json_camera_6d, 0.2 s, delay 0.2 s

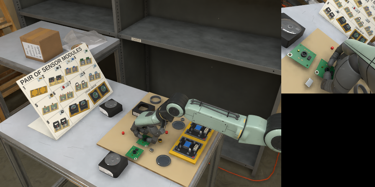R 19 197 1124, 0 80 59, -85 -31 43, 8, tips 22 37 129, 24 76 131, 8 52 89, -13 49 80. Base. Camera 829, -3 -82 -58
{"arm": {"position": [0.019, 0.197, 1.124], "rotation": [-0.533, 0.504, -0.679, -0.846, -0.313, 0.432], "gripper": 0.008, "thumb": [0.022, 0.037, 0.129], "index": [0.024, 0.076, 0.131], "middle": [0.008, 0.052, 0.089], "ring": [-0.013, 0.049, 0.080]}, "base": [0.000, 0.000, 0.000]}

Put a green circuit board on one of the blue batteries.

{"arm": {"position": [0.019, 0.197, 1.124], "rotation": [-0.533, 0.504, -0.680, -0.846, -0.313, 0.432], "gripper": 0.004, "thumb": [0.022, 0.038, 0.128], "index": [0.024, 0.070, 0.131], "middle": [0.008, 0.052, 0.089], "ring": [-0.013, 0.049, 0.079]}, "base": [0.000, 0.000, 0.000]}
